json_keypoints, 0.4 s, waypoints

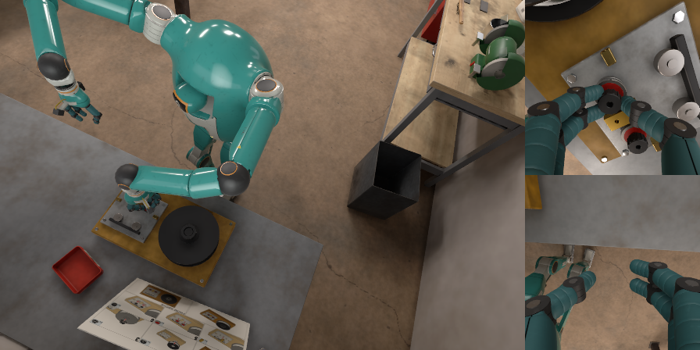R 408 -245 209, -1 0 -100, 33 -94 0, 36, tips 0 -27 146, 12 26 147, -12 26 147. L 497 91 99, 1 0 -100, 94 -33 1, 15, tips 0 16 145, 12 -17 147, -12 -15 146. Base. Camera 612 509 1103, -43 -15 -89, -59 80 14
{"right": {"points": [408.7, -245.5, 329.3, 398.4, -218.8, 209.5, 416.8, -271.9, 209.2], "thumb": [0.0, -26.8, 145.6], "index": [11.5, 26.5, 146.7], "middle": [-11.5, 26.5, 146.7]}, "left": {"points": [495.7, 91.1, 219.1, 513.3, 85.0, 99.3, 480.6, 96.4, 98.9], "thumb": [0.0, 15.5, 145.2], "index": [11.5, -17.4, 146.6], "middle": [-11.5, -15.0, 145.7]}, "base": [0.0, 0.0, 0.000]}

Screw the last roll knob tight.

{"right": {"points": [408.6, -245.5, 328.8, 398.1, -218.9, 208.9, 416.5, -271.8, 208.7], "thumb": [0.0, -26.1, 145.4], "index": [11.5, 27.8, 146.0], "middle": [-11.5, 26.1, 146.6]}, "left": {"points": [495.9, 90.4, 219.1, 500.5, 80.8, 99.1, 493.4, 100.5, 99.1], "thumb": [0.0, -8.2, 133.3], "index": [11.5, 3.4, 137.8], "middle": [-11.5, 0.8, 138.8]}, "base": [0.0, 0.1, 0.000]}
